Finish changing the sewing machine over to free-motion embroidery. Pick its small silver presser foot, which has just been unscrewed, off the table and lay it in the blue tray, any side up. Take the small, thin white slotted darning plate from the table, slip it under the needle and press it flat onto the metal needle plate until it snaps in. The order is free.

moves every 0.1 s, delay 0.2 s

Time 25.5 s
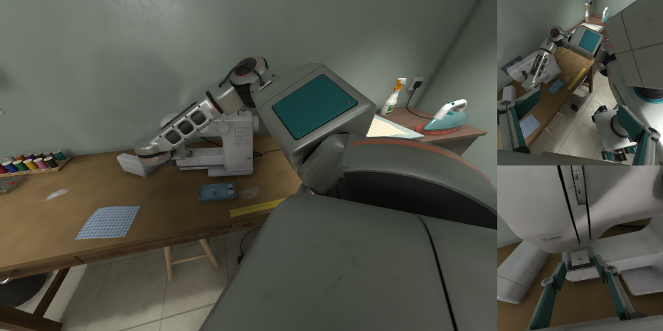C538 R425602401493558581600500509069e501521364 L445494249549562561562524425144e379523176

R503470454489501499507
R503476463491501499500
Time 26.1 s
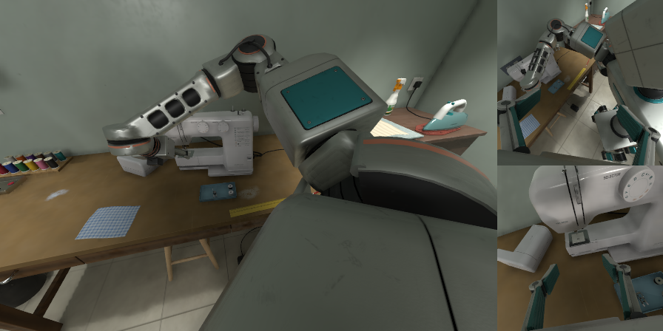C538 R426590380494569572600500508089e503512362 L445494249549562561562524425144e379523176

hold
R500500500
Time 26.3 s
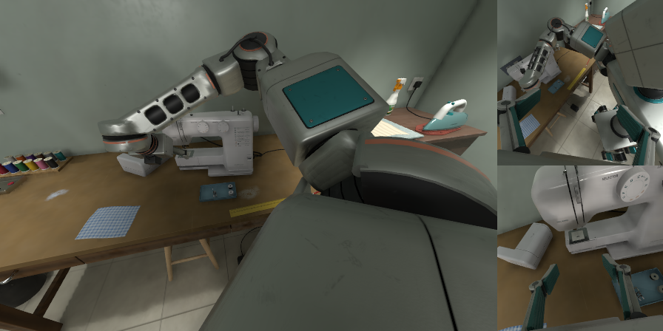C538 R427589379494571571600500508089e503512362 L445494249549562561562524425144e379523176

hold
hold
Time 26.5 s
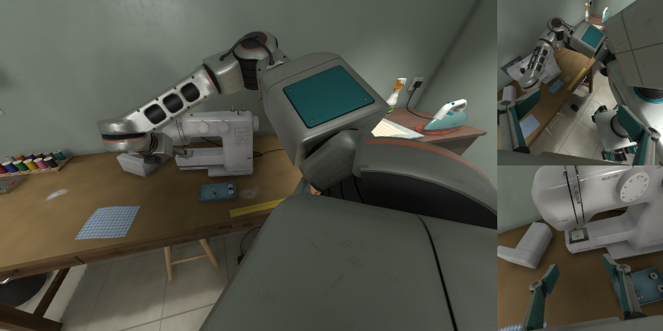C538 R427589379494571570600500508089e503512362 L445494249549562561562524425144e379523176

hold
hold
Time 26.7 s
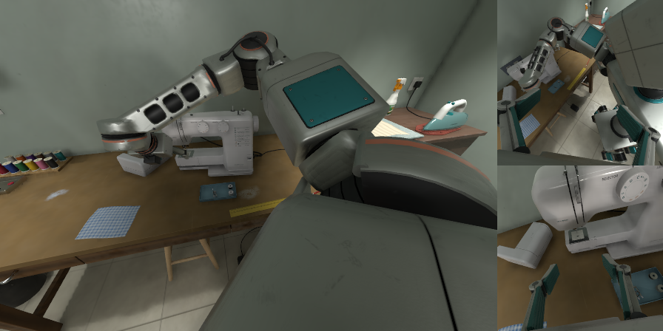C538 R427589379494571570600500508089e503512362 L445494249549562561562524425144e379523176

hold
hold
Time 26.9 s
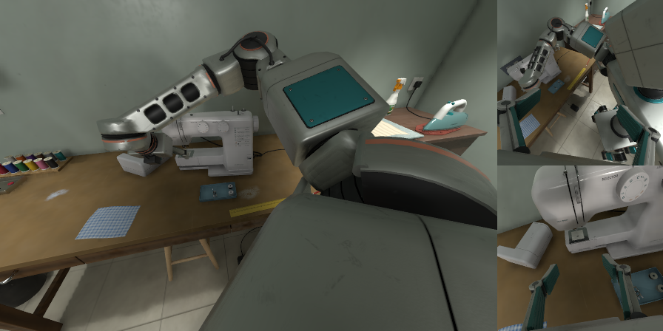C538 R427589379494571570600500508089e503512362 L445494249549562561562524425144e379523176

hold
hold
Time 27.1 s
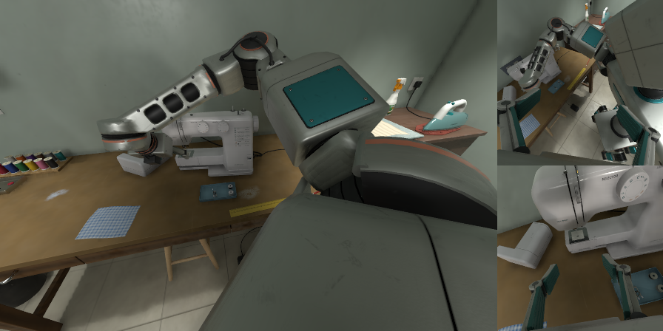C538 R427589379494571570600500508089e503512362 L445494249549562561562524425144e379523176

done
